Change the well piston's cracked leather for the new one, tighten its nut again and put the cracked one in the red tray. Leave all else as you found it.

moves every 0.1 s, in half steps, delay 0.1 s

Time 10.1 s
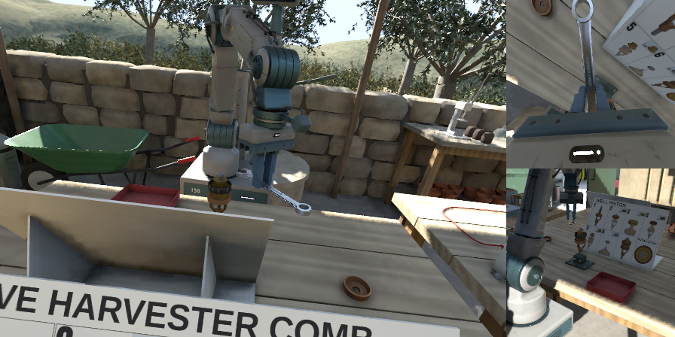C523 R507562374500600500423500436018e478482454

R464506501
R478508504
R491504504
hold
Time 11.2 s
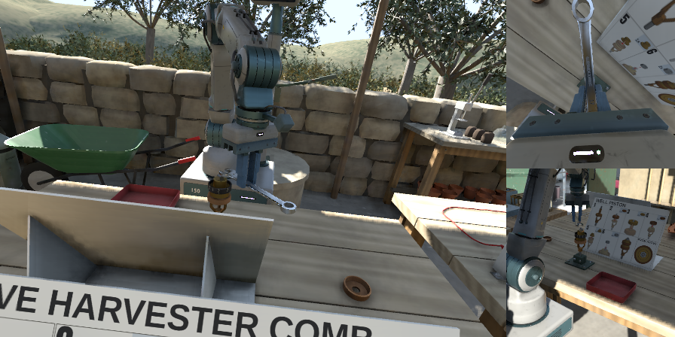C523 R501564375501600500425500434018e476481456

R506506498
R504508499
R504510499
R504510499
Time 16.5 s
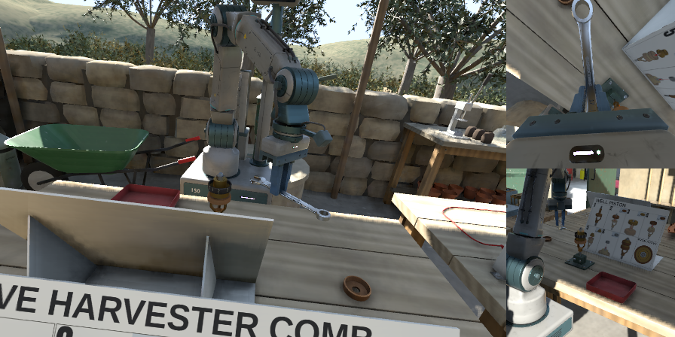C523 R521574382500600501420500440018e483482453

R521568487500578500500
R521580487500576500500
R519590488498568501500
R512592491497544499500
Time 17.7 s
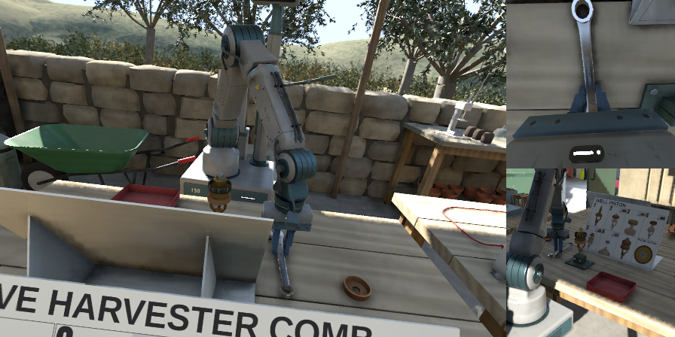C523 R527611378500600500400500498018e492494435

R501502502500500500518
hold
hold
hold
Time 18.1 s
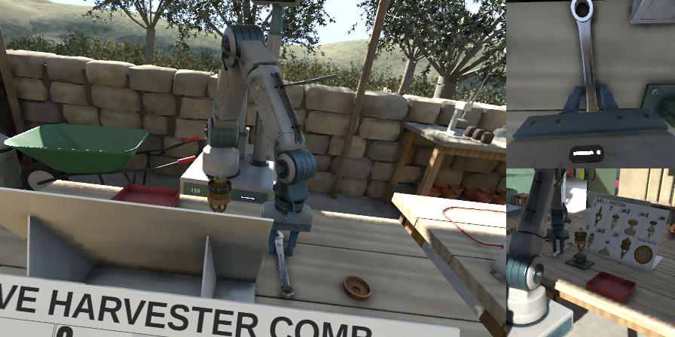C523 R527611379500600500400500498036e492494435

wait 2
R500490500
R500476500
R496454500
R492434501500506500500
R479418506500524500500
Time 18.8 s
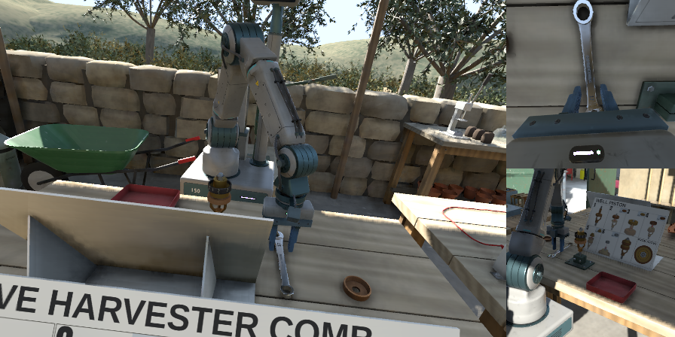C523 R526606379500600500400500498036e491492438

R466410511500544500500
R458406512502562499500
R454406514502574499500
R449410513500582500500
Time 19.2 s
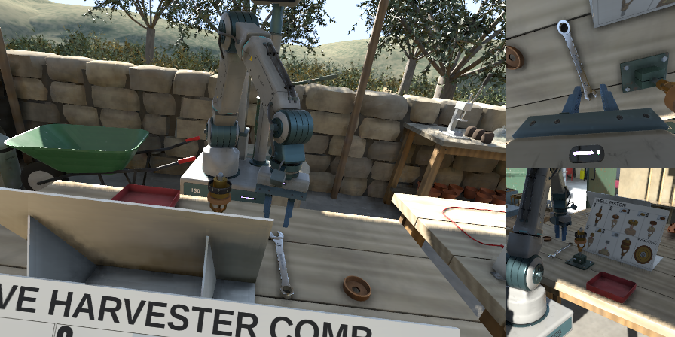C523 R520588380500600500404500527036e488485449

R444416516500586500490
R435424519500586500500
R424434521500584500500
R419450523502576499500
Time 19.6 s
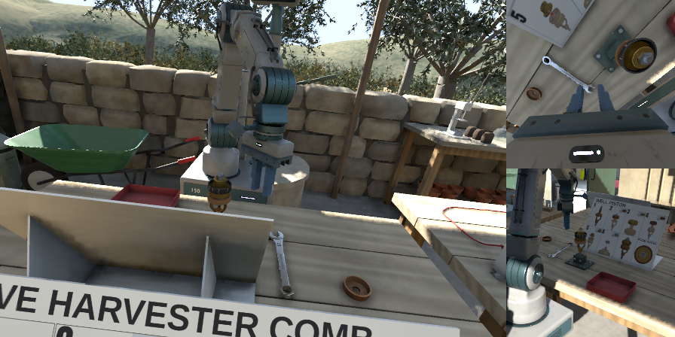C523 R508570383500600500437500578026e484479462

R419468523502564499500
R430486519500546500500
R444496516500532500500
R463500510501518502500
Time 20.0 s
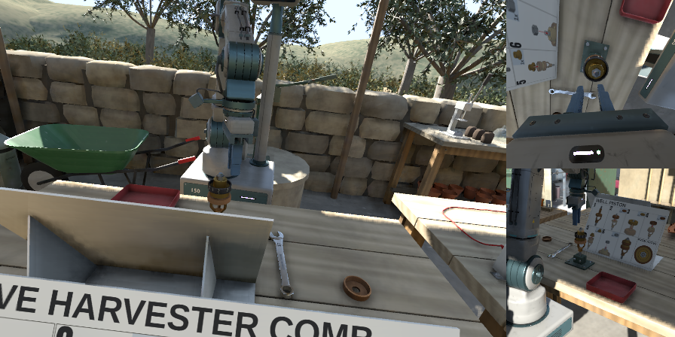C523 R491562388501600500482500598026e480476472

R479502506501510502500
R490502502
hold
R498500501
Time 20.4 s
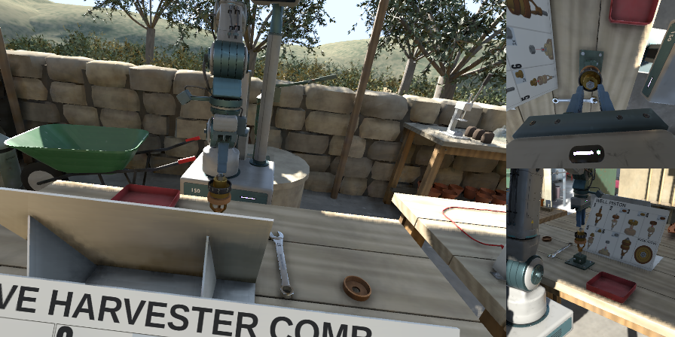C523 R487562389500600500489500599026e479476473

hold
hold
hold
hold
R500508500
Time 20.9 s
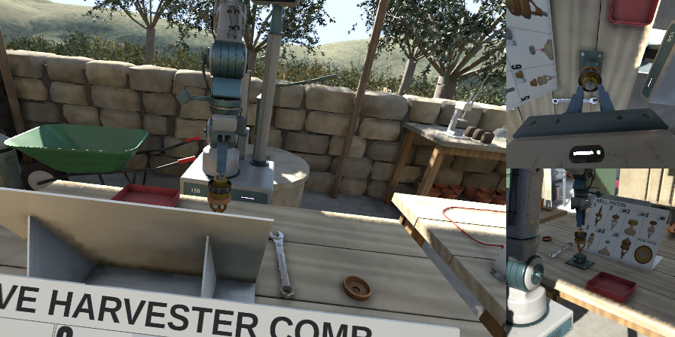C523 R486562390500600500489500599026e479476473

R499518498
R501524497
R500522500500502500500
R500516500
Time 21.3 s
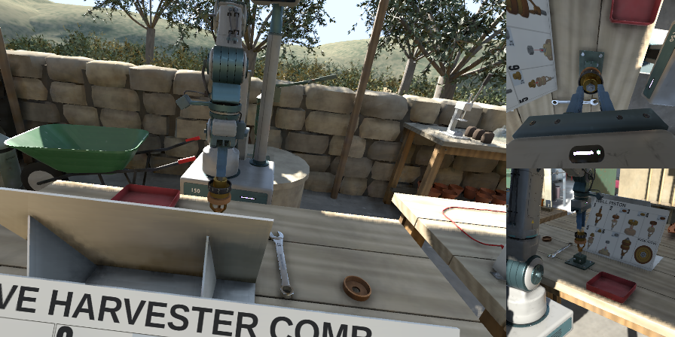C523 R486565389500600500489500599026e480476471

R500510500
hold
R500502500500500500474
hold
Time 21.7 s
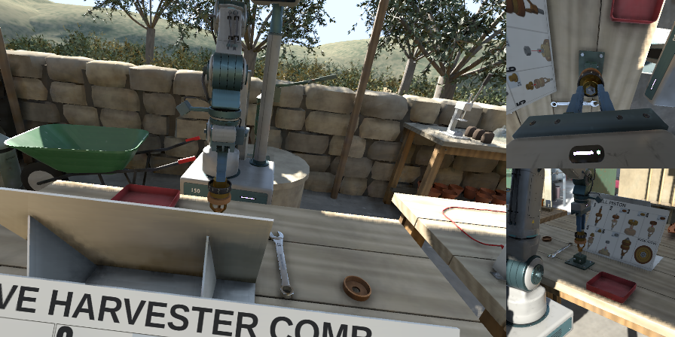C523 R486568389500600500490500599026e480476471

hold
hold
R500500500500492500500
R500500500500454500500
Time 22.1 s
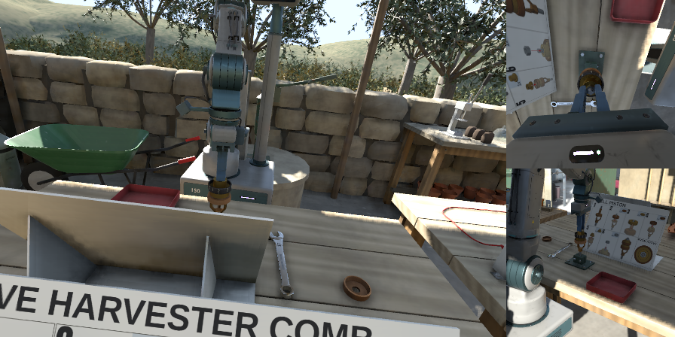C523 R486568389500600500489500599016e480476470

R500500500500412500500
R500500500500390500500
R500500500500386500500
R500500500500386500500
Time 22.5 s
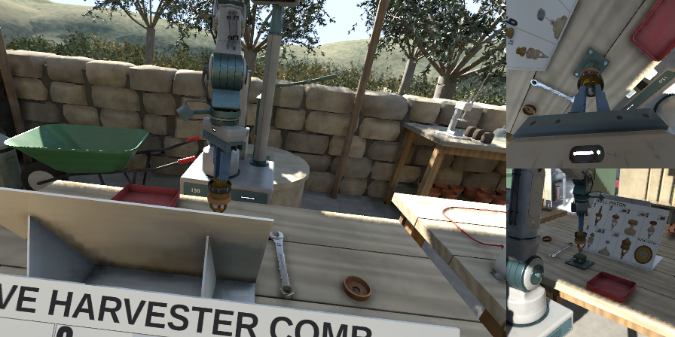C523 R486568389500600500433500574016e479476471

R499500498501386502500
R499500498501386502500
R499500498500386500500
R499500498500386500500
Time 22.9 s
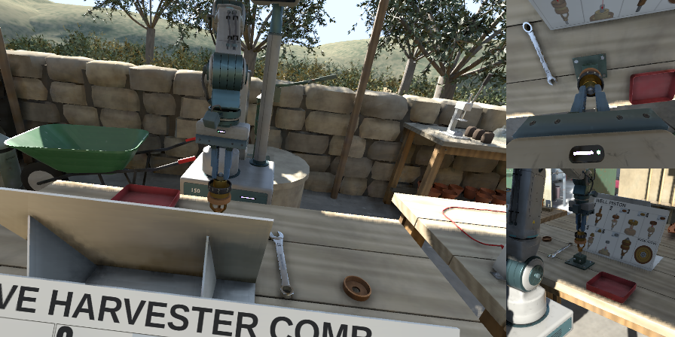C523 R486568389500600501400500500016e478476470

R499500498500384500500
R501500497498384501500
R502500499498386501500
R502500499500386500500
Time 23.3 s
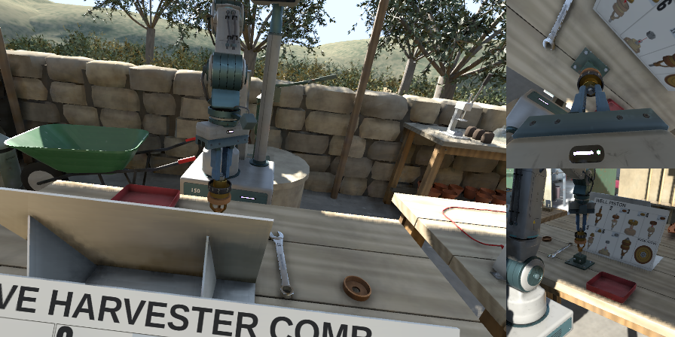C523 R486568389500600500433500426016e478476470

R502500499501386502500
R502500499498386501500
R502500499500386500500
R502500499500386500500
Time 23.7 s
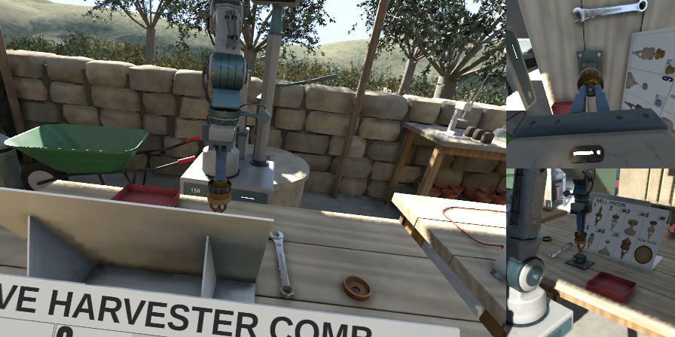C523 R486568389500600500520500402016e477476470

R502500499500386500500
R502500499500386500500
R502500499500392500500
R501500502500432500500
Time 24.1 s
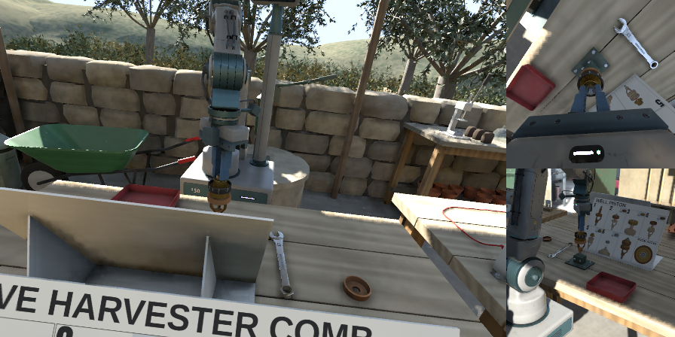C523 R486568389500600500580500440016e476476470

R501500502500474500515
R501500502500496500510
R500500500
hold
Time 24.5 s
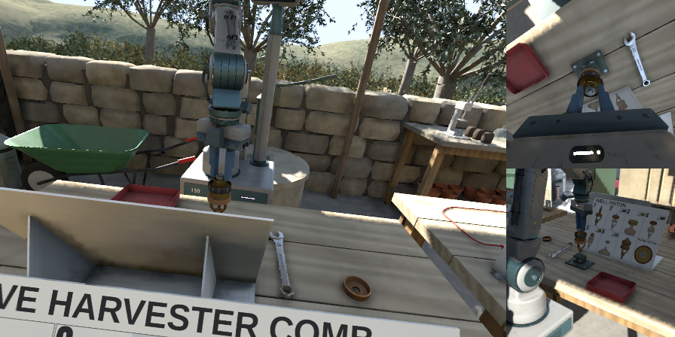C523 R487568389500600500591500458026e476476470

R500500500500508500500
R500500500500548500500
R500500500500592500500
R500500500500616500500
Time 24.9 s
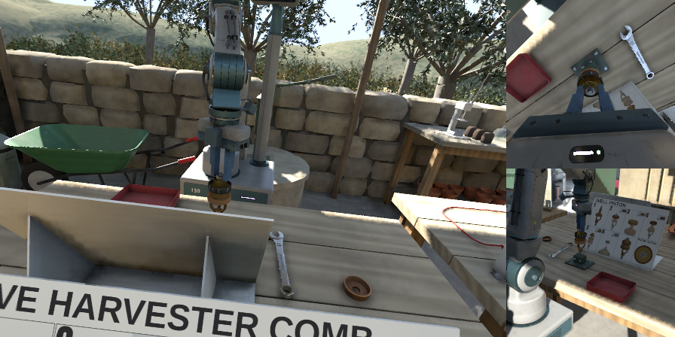C523 R486568389500600500578500438026e476476470

R500500500500620500500
R500500500500620500500
R500500500500620500500
R500500500500618500500
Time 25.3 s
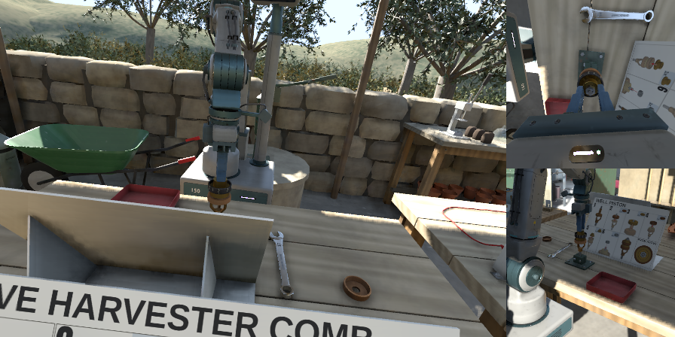C523 R486568389500600500503500400026e477476470

R498498501500618500500
R500500500499620498500
R500500500499620498500
R500500500500620500500
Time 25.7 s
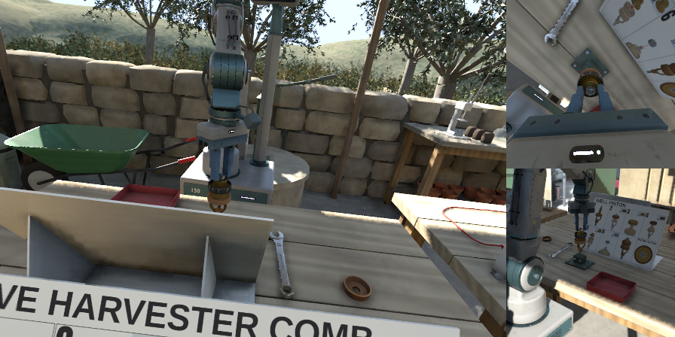C523 R486568389500600500426500433026e478476470

R500500500500620500500
R500500500500620500500
R500500500500620500500
R500500500499618498500
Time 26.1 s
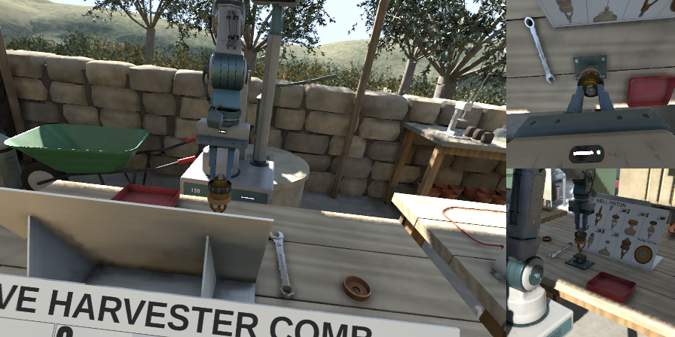C523 R486568389500600500403500525026e479476470

R500500500499618498500
R501498502500620500500
R500500500500620500500
R500500500499620498500
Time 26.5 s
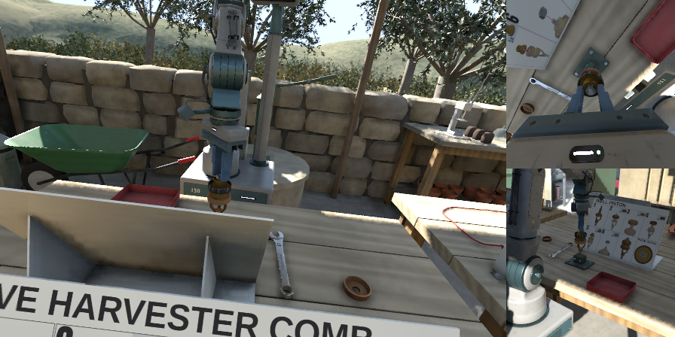C523 R487568389500600500457500590026e479476470

R498500501499620498500
R500500500500620500500
R500500500500620500500
R500500500500618500500
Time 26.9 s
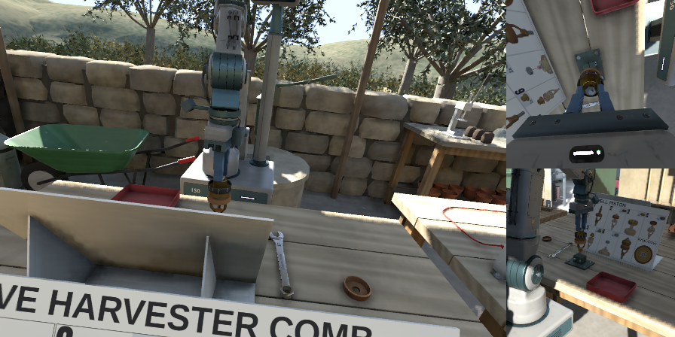C523 R486568389500600500542500591026e480476471

R500500500499610498500
R500500500500572500500
R500500500500528500500
hold
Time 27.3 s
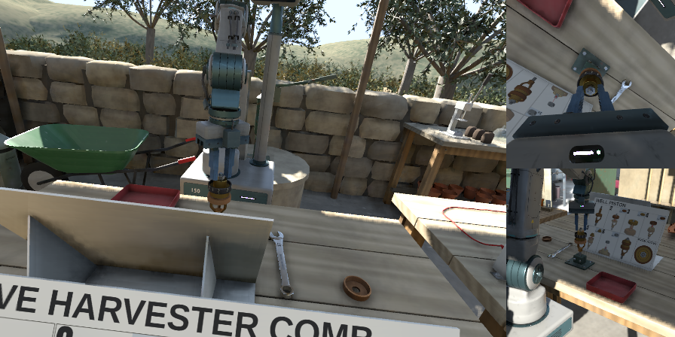C523 R486568389500600500582500557026e481476471

hold
R500500500500500500474
hold
hold
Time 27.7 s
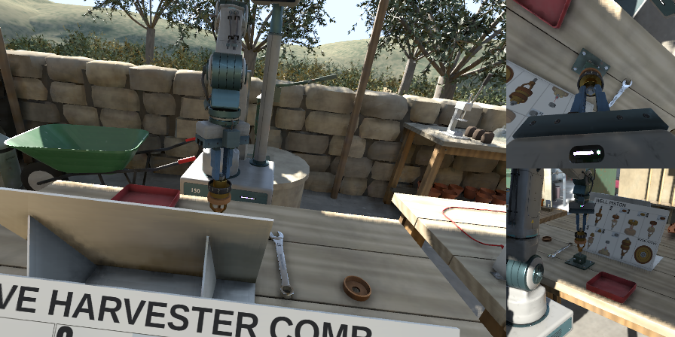C523 R486568389500600500582500557016e481476471

hold
R500500500500490500500
R500500500500450500500
R500498500500408500500
R500498500500386500500
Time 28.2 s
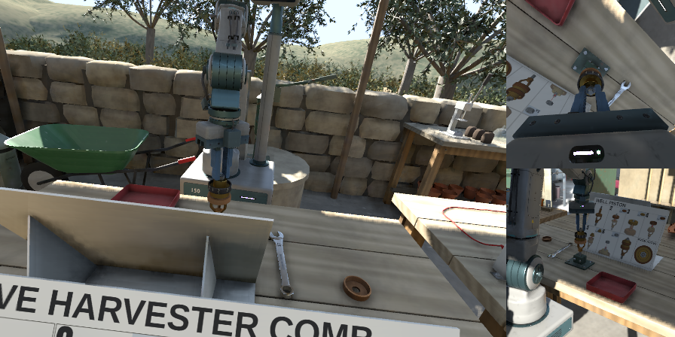C523 R486568389500600500566500575016e480476471

R500498500500382500500
R500498500500380500500
R500498500498380501500
R500498500498380501500
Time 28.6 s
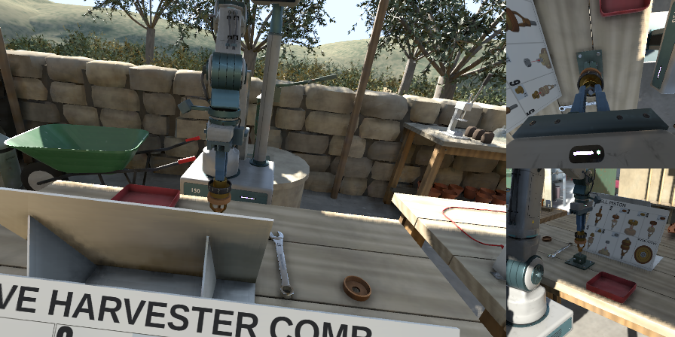C523 R486568389501600500497500600016e480476470

R500498500501380502500
R500500500501380502500
R500500500500382500500
R500500500500382500500
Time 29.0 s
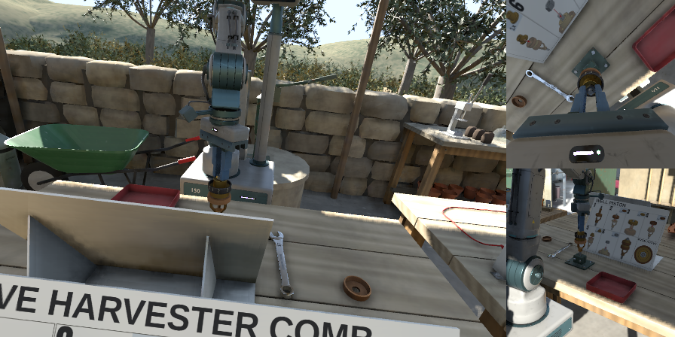C523 R486568389500600500415500553016e479476470

R500500500500380500500
R500500500500380500500
R500500500501380502500
R500500500500380500500
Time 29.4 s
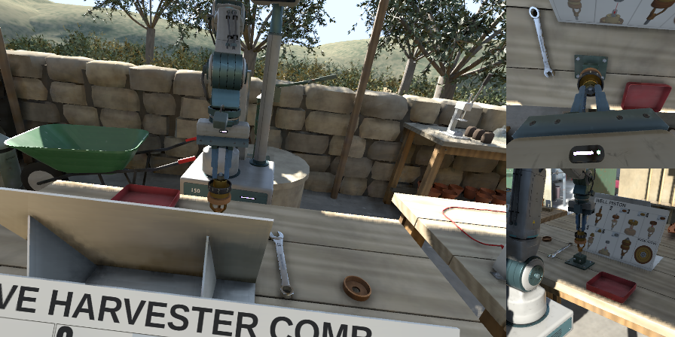C523 R486568389500600501405500469016e478476470

R502500499500380500500
R502500499498380501500
R502500499500380500500
R502500499500380500500
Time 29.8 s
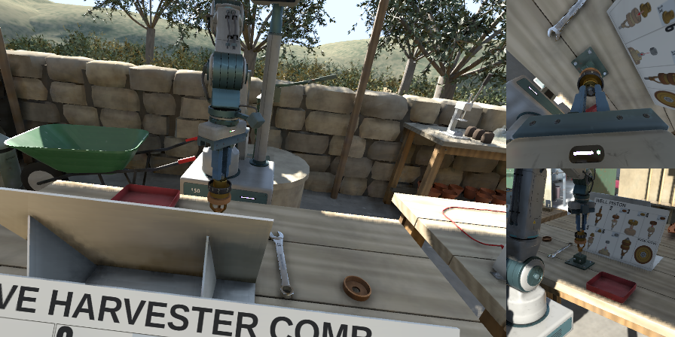C523 R486567389500600500453500412016e477476470

R502500499500382500500
R502500499500382500500
R502500499500380500500
R502500499500380500500
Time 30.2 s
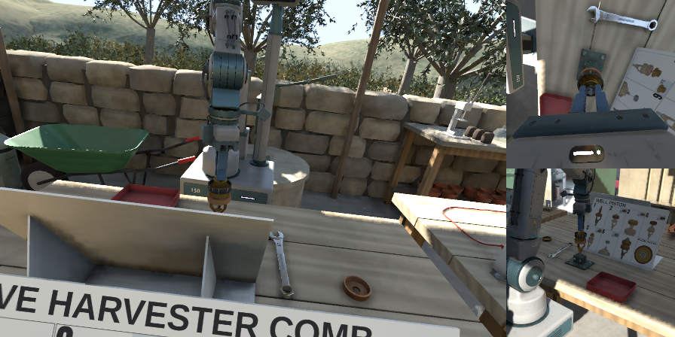C523 R486567389500600500537500407016e477476470

R500500500498388501500
R500500500498428501500
R500500500500472500515
R501500502500496500510
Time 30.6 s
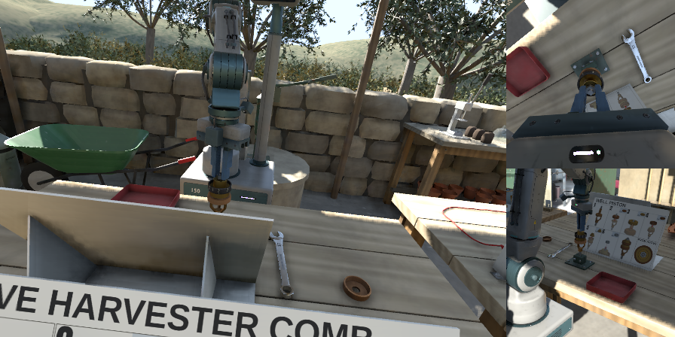C523 R486567389500600499591500458019e476476470

R500500500
hold
R500500500500508500500
R500500500500548500500
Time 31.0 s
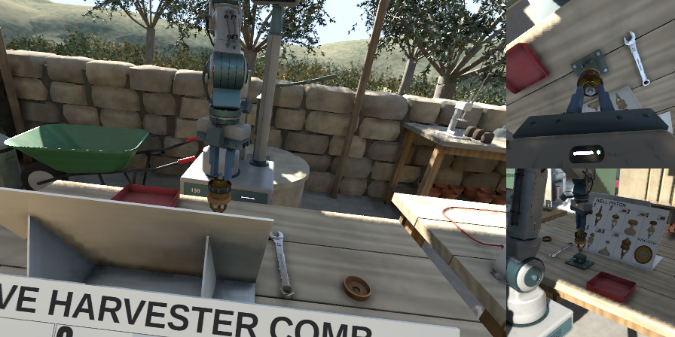C523 R486567389500600499591500458026e476476471

R500498500500592500500
R500500500500616500500
R500500500499620498500
R500500500499620498500
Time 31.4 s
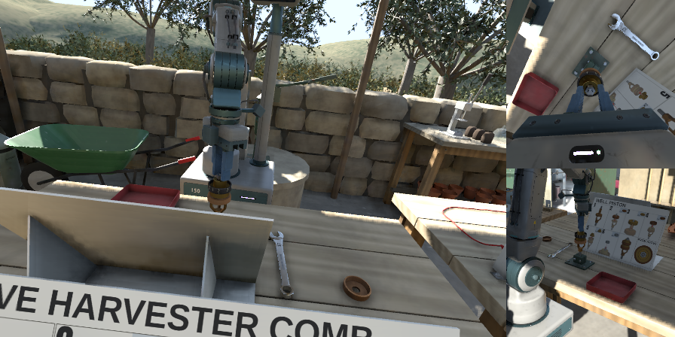C523 R486567389499600500555500416026e477476471

R498500501500620500500
R500500500502620499500
R500500500499618498500
R500500500499618498500
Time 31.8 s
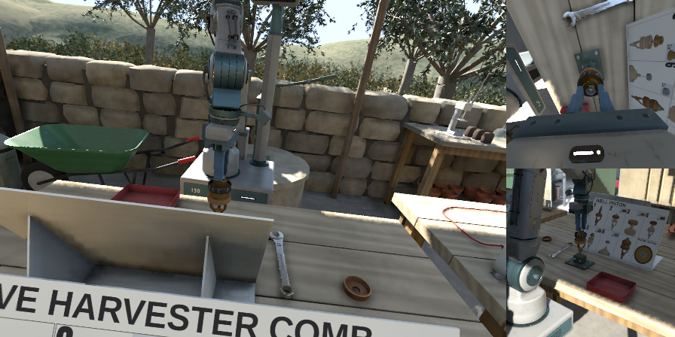C523 R486567389500600500461500408026e477476471

R501500502500620500500
R500500500502620499500
R500500500500620500500
R500498500500620500500
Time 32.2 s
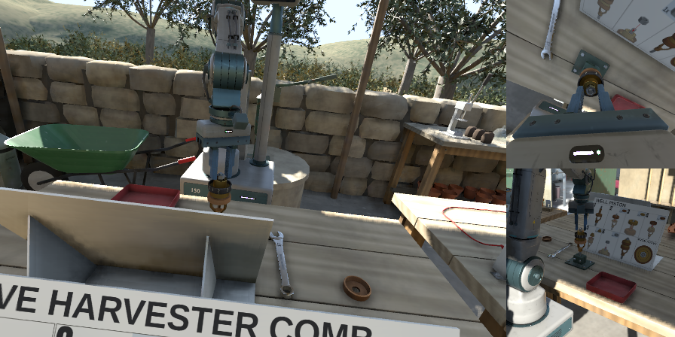C523 R486567389500600500408500461026e478476470

R500498500499620498500
R500500500499620498500
R500500500500618500500
R500500500500618500500
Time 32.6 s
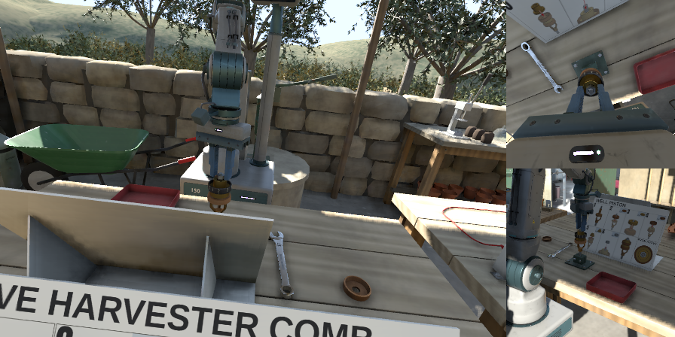C523 R486567389500600500411500545026e479476471

R500500500499620498500
R500500500499620498500
R500500500500620500500
R500500500500620500500
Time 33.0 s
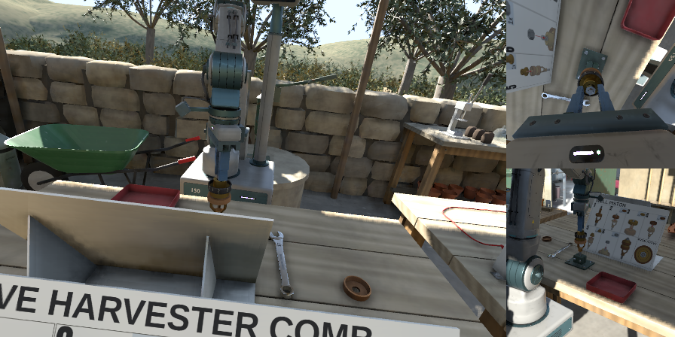C523 R486567389500600500477500597026e479476471

R500500500500620500500
R500500500499618498500
R500500500499610498500
R500500500500572500500
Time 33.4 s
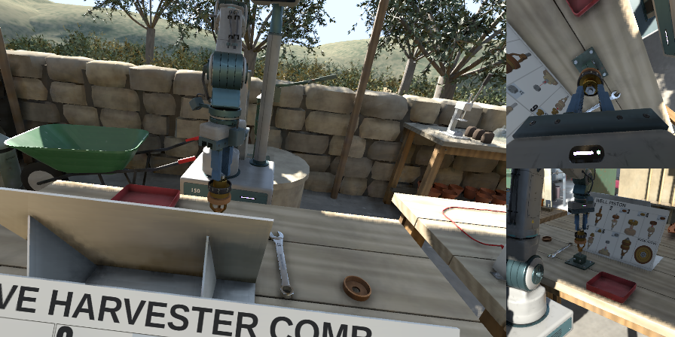C523 R486567389501600500568500574026e480476471

hold
hold
hold
R498500501500500500474
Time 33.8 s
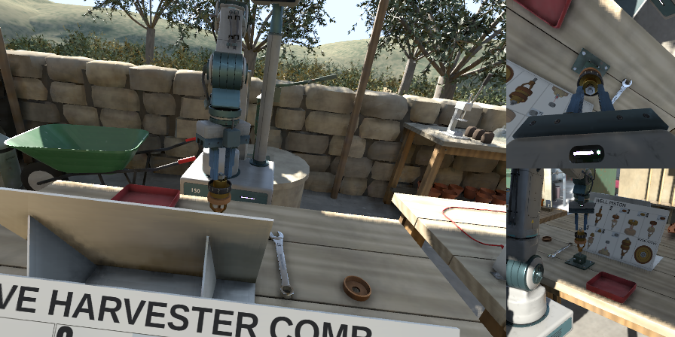C523 R486567389500600500582500557026e480476471

hold
hold
hold
R500500500500492500500
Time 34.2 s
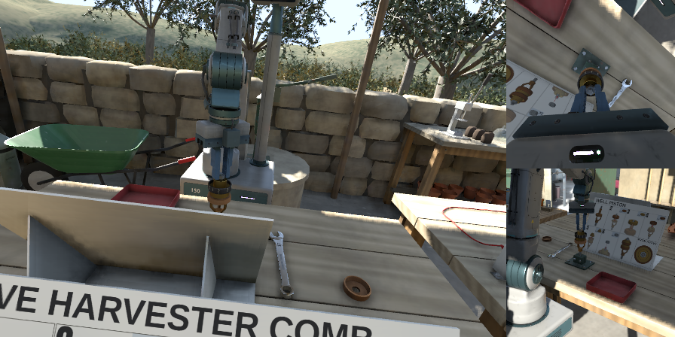C523 R486567389500600500582500557016e480476471

R500500500500452500500
R500500500500408500500
R500500500500384500500
R500500500500380500500
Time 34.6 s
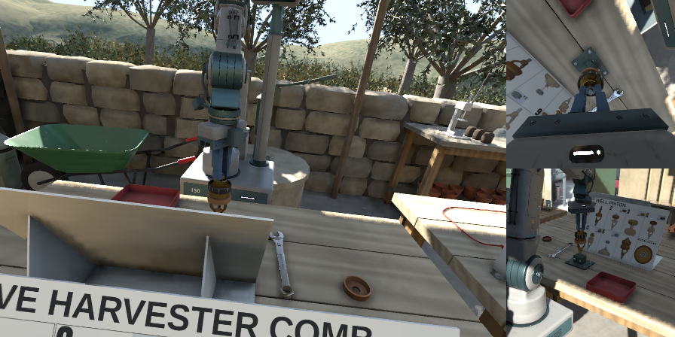C523 R486567389500600500539500592016e480476471

R500500500500380500500
R500500500501380502500
R500500500498382501500
R500500500500382500500
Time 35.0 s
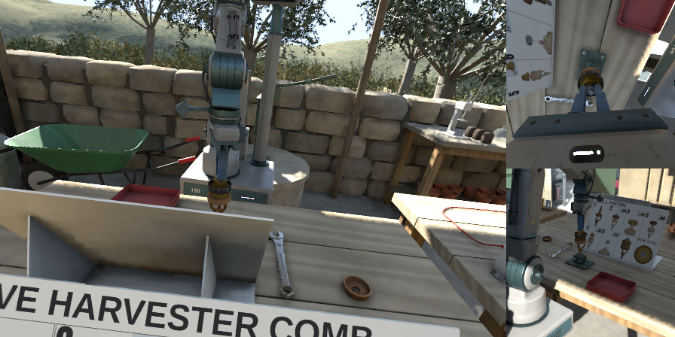C523 R486567389500600501465500594016e479476470

R500500500500380500500
R500500500500380500500
R499500498501380502500
R499500498501380502500
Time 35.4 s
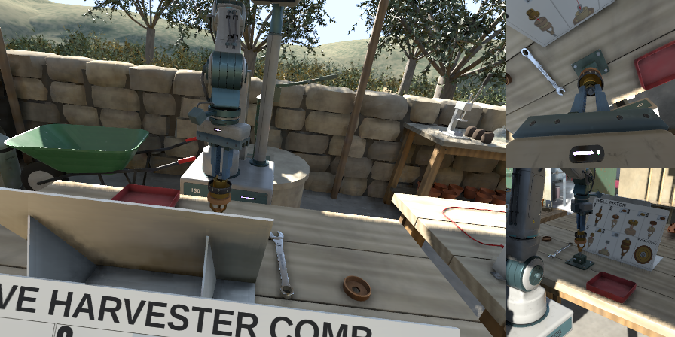C523 R486567389500600501403500523016e478476470

R499500498498380501500
R499500498498380501500
R499500498500380500500
R502500499501382502500
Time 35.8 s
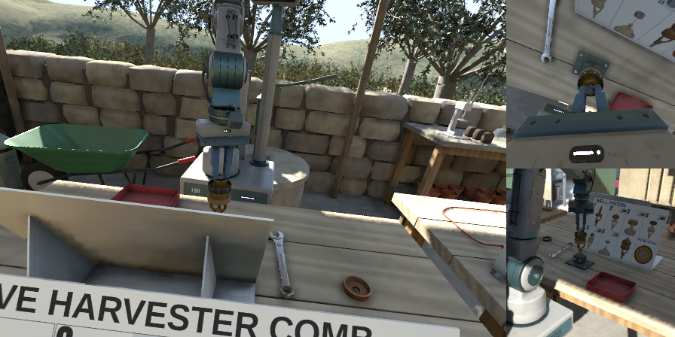C523 R486567389500600501420500440016e478476470

R502500499499382503500
R502500499500380500500
R502500499500380500500
R502500499500380500500
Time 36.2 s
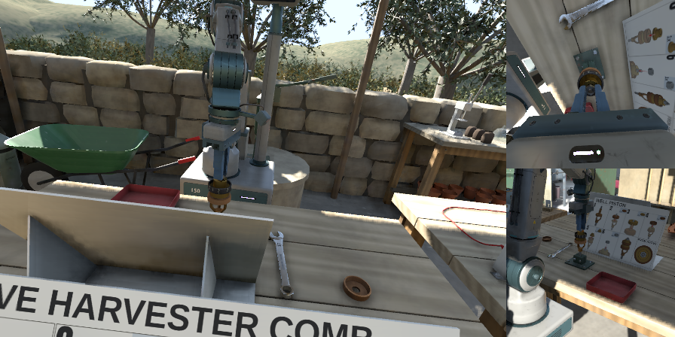C523 R486567389500600500483500401016e477476470

R502500499500380500500
R502500499500380500500
R502500499500380500500
R502500499500388500500
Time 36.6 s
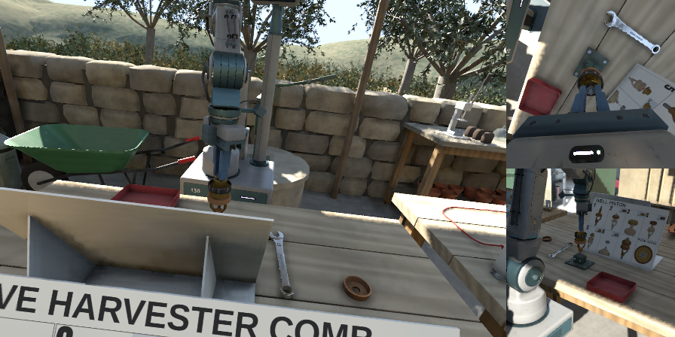C523 R486567389500600500565500424016e476476470

R500500500500430500500
R501500502500474500515
R501500502500496500510
hold
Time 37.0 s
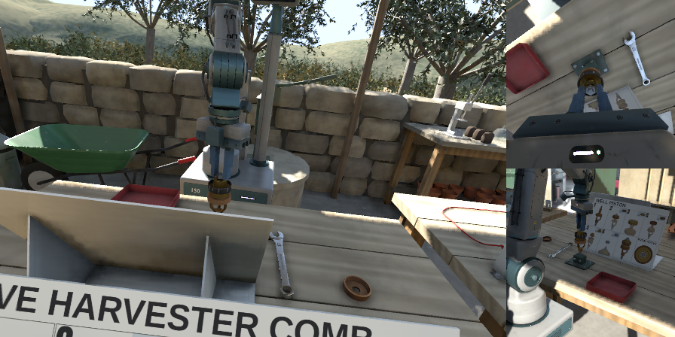C523 R486567389500600500591500458026e476476471

R500500500500500500500
R499500498500508500500
R500500500500548500500
R498500501500592500500
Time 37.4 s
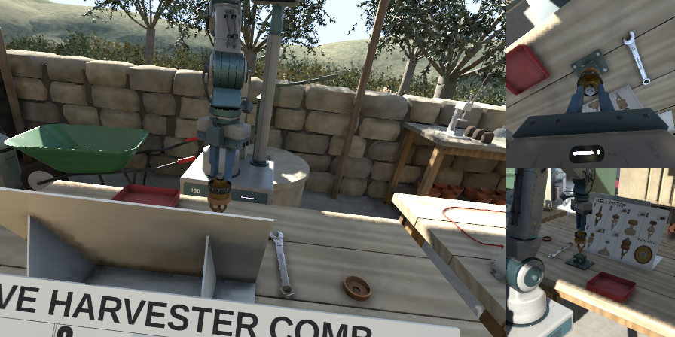C523 R486567389500600500588500453026e476476471

R500498500500616500500
R500498500500620500500
R500500500500620500500
R500500500499618498500
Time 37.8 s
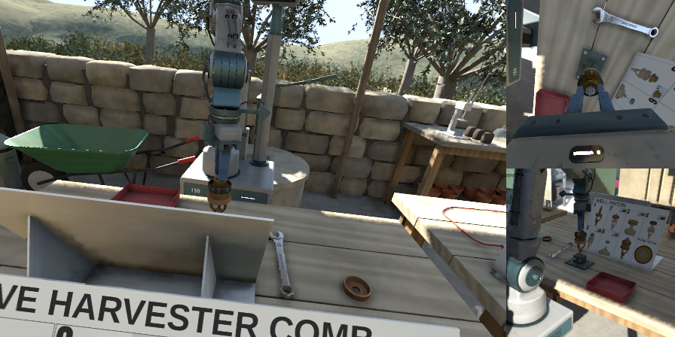C523 R486567389500600500525500403026e477476471

R500500500499618498500
R500500500500620500500
R500500500500620500500
R500500500500620500500
